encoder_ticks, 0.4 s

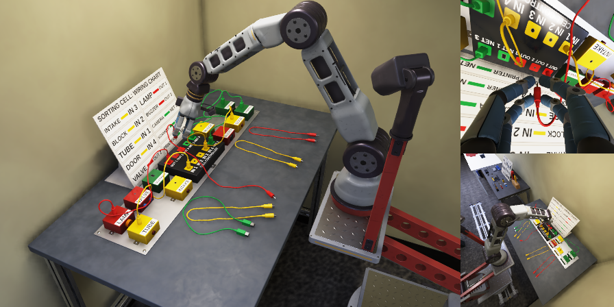R joints 1 28 100 21 34 -133, 946 43 154, 35 20 -92, -45 89 2, 4, tips 18 -10 147, 18 10 147, -18 12 147, -18 -12 147. Torso joints 345. Base. Camera 270 1027 930, 35 -72 -60, -91 -42 -2
2055,2364,3183,2288,2430,538,4,18,-10,147,18,10,147,-18,12,147,-18,-12,147,345,0,0,2048

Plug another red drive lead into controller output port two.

2056,2401,3202,2356,2356,455,4,18,-10,147,18,10,147,-18,-7,138,-18,7,139,345,0,0,2048
